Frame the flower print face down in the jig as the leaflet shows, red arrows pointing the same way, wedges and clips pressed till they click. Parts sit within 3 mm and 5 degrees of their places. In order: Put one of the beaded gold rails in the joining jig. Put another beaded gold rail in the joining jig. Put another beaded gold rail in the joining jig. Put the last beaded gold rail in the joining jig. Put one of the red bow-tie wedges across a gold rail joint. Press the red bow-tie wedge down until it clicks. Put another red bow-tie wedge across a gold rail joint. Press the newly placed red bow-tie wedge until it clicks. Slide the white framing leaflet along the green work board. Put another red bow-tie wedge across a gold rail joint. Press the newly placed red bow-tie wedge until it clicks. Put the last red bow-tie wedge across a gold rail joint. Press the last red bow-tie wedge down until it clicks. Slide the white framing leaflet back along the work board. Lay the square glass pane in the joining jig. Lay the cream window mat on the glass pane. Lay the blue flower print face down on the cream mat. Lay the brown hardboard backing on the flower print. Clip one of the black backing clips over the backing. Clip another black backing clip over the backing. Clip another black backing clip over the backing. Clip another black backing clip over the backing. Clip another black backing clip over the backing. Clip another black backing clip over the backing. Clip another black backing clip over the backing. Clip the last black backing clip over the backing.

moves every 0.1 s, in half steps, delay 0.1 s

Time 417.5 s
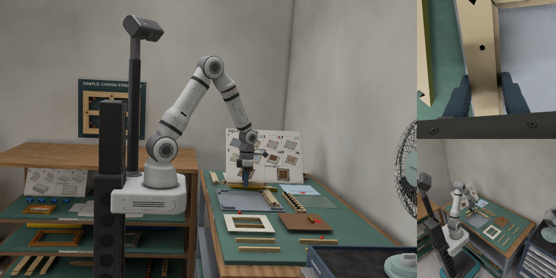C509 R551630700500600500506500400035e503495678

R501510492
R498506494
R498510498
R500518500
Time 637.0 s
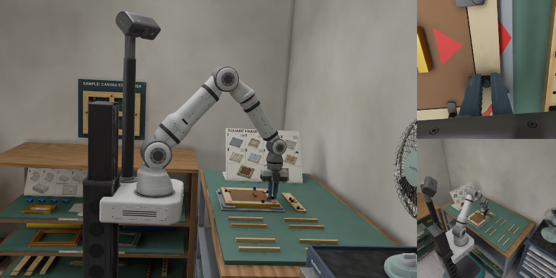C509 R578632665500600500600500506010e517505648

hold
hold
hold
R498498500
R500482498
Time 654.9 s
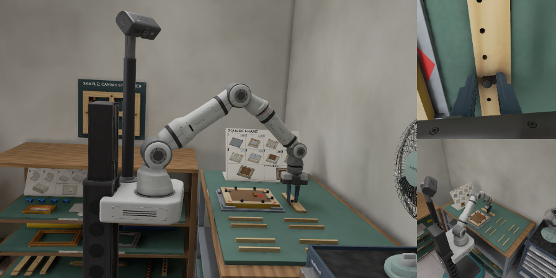C509 R601636672500600500600500507022e530521652

hold
hold
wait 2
R500482500
R496464498
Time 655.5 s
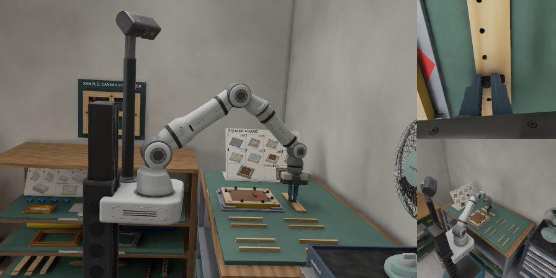C509 R601636672500600500600500507010e530521652

R478446497
R454444495
R420460491
R393484487
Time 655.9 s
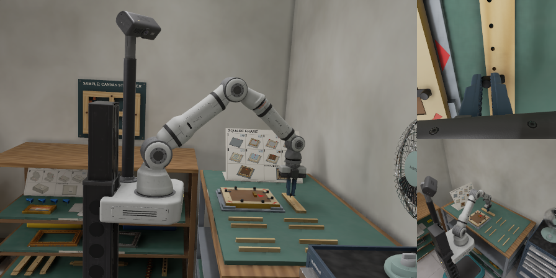C509 R597627671500600500600500507010e525513650

R377498484
R377500484
R377500484
R377500484
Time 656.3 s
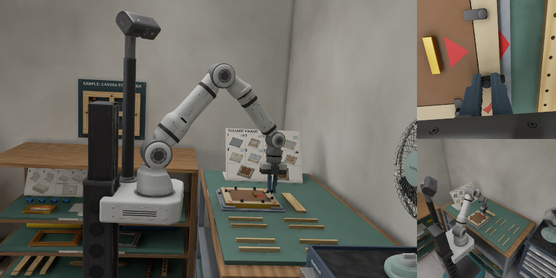C509 R574625668501600500600499507010e511501648

R377500484
R379500486
R383500487
R391500485
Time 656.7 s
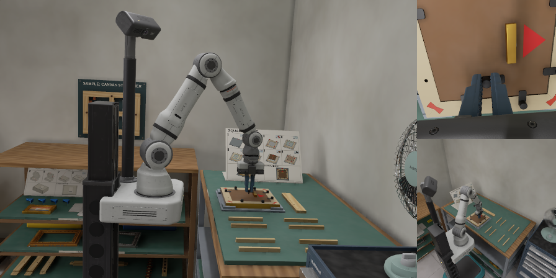C509 R549626665501600500600499507010e497492646

R413500488
R438500492
R470500496
R490500499
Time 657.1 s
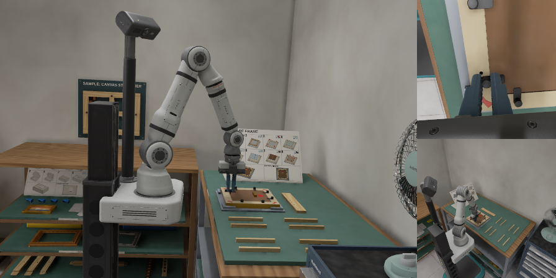C509 R530626662500600499600500507010e486487644

hold
hold
R504512498502500500500
R504526498
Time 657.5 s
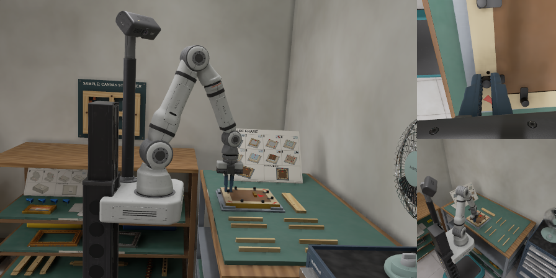C509 R529626662500600500600500507010e486487644

R504530498502502500500
R502524500
R500516500
R500512500
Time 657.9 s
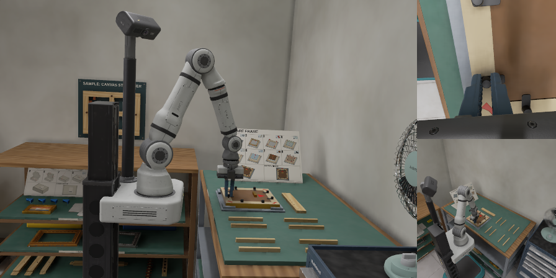C509 R530631662500600501600500506010e491489646

R500506500
hold
hold
R500512500
R500520500
